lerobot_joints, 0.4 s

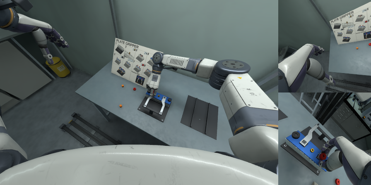R joints 81 22 -99 69 120 -92 -118, 506 -99 95, 0 0 -100, -95 31 0, 31, tips 15 24 124, 24 70 125, 6 70 125, -10 40 66, -21 39 59. L joints 63 59 -18 119 70 -113 37, 472 337 413, 0 0 -100, -100 0 0, 96, tips 15 12 123, 21 -106 124, 4 -106 125, -13 -107 122, -28 -104 102. Torso joints 777. Camera 122 1 628, 58 1 -82, 1 -100 0
{"right_j1.pos": 81.1, "right_j2.pos": 22.0, "right_j3.pos": -99.4, "right_j4.pos": 69.0, "right_j5.pos": 120.0, "right_j6.pos": -91.5, "right_j7.pos": -117.7, "right_grip.pos": 33, "right_thumb_x.pos": 14.8, "right_thumb_y.pos": 23.6, "right_thumb_z.pos": 124.3, "right_index_x.pos": 23.9, "right_index_y.pos": 69.8, "right_index_z.pos": 125.4, "right_middle_x.pos": 5.8, "right_middle_y.pos": 70.2, "right_middle_z.pos": 125.3, "right_ring_x.pos": -10.1, "right_ring_y.pos": 40.4, "right_ring_z.pos": 65.8, "right_little_x.pos": -21.0, "right_little_y.pos": 38.7, "right_little_z.pos": 59.2, "left_j1.pos": 63.4, "left_j2.pos": 59.5, "left_j3.pos": -17.9, "left_j4.pos": 118.8, "left_j5.pos": 70.4, "left_j6.pos": -112.5, "left_j7.pos": 36.7, "left_grip.pos": 100, "left_thumb_x.pos": 15.0, "left_thumb_y.pos": 12.0, "left_thumb_z.pos": 123.1, "left_index_x.pos": 21.1, "left_index_y.pos": -105.7, "left_index_z.pos": 124.2, "left_middle_x.pos": 4.0, "left_middle_y.pos": -106.2, "left_middle_z.pos": 125.3, "left_ring_x.pos": -12.6, "left_ring_y.pos": -106.9, "left_ring_z.pos": 121.5, "left_little_x.pos": -28.1, "left_little_y.pos": -104.4, "left_little_z.pos": 102.2, "t1.pos": 776.7}

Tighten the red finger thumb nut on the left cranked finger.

{"right_j1.pos": 81.1, "right_j2.pos": 21.8, "right_j3.pos": -99.4, "right_j4.pos": 68.8, "right_j5.pos": 119.9, "right_j6.pos": -91.8, "right_j7.pos": -118.1, "right_grip.pos": 22, "right_thumb_x.pos": 14.9, "right_thumb_y.pos": 25.7, "right_thumb_z.pos": 124.3, "right_index_x.pos": 23.9, "right_index_y.pos": 61.2, "right_index_z.pos": 125.5, "right_middle_x.pos": 6.6, "right_middle_y.pos": 61.6, "right_middle_z.pos": 125.4, "right_ring_x.pos": -10.2, "right_ring_y.pos": 39.8, "right_ring_z.pos": 65.2, "right_little_x.pos": -21.5, "right_little_y.pos": 39.0, "right_little_z.pos": 58.4, "left_j1.pos": 63.4, "left_j2.pos": 59.5, "left_j3.pos": -17.9, "left_j4.pos": 118.8, "left_j5.pos": 70.5, "left_j6.pos": -112.5, "left_j7.pos": 36.7, "left_grip.pos": 100, "left_thumb_x.pos": 15.0, "left_thumb_y.pos": 12.0, "left_thumb_z.pos": 123.1, "left_index_x.pos": 21.1, "left_index_y.pos": -105.7, "left_index_z.pos": 124.2, "left_middle_x.pos": 4.0, "left_middle_y.pos": -106.2, "left_middle_z.pos": 125.3, "left_ring_x.pos": -12.6, "left_ring_y.pos": -106.9, "left_ring_z.pos": 121.5, "left_little_x.pos": -28.1, "left_little_y.pos": -104.4, "left_little_z.pos": 102.2, "t1.pos": 776.7}
